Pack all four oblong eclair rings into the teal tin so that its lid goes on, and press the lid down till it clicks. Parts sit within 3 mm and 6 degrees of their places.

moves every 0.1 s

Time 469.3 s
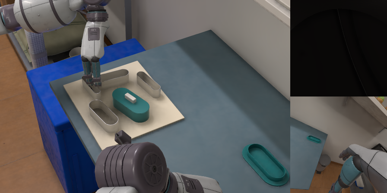C543 R523691367500600500598500520119t521486652i530630654m506630655e460665254 L459731518501600500504500600036t521470653i530414655m506414655e357707541

L500500499500538501500e532479505
L500499500500533501500e526476505
L500499500500528501500e521479504
L500500500501525501500e517476505
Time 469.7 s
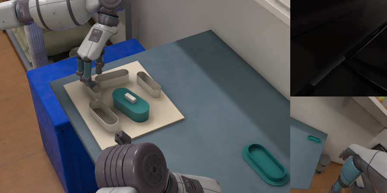C543 R522691367500600500598500520119t521486652i530630654m506630655e460665254 L459731518500600499550501587036t521470653i530414655m506414655e368698543

L501500499501523500500e514469507
L501499499500521500500e512465507
L500502500500520500500e511470505
L500506500500518500500e510477503
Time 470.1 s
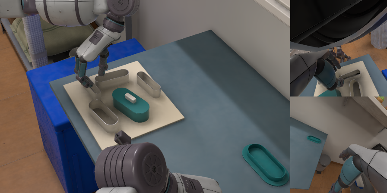C543 R522691366500600500598500520119t521486652i530630654m506630655e460665254 L459732518500600500575500567036t521470653i530414655m506414655e374685546

L499507500500514500500e507483502
L500506500500510500500e506488501
L500503500501506500500e503491501
hold
